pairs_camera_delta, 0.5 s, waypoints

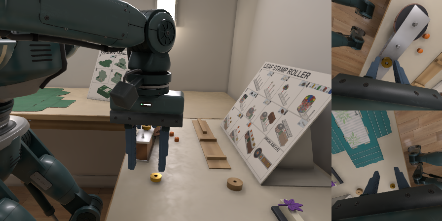R -32 87 404, -4 96 28, -100 -6 5, 40. L -59 42 730, -3 96 27, 96 -5 27, 36. Base. Camera 328, 3 -96 -28

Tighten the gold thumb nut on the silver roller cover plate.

R: position x=+0 y=+0 z=+0 | L: position x=+0 y=+0 z=-1 rotation rx=+2.2 ry=-60.6 rz=-16.9 | base forward=+0 left=+0 turn_left=+0.0
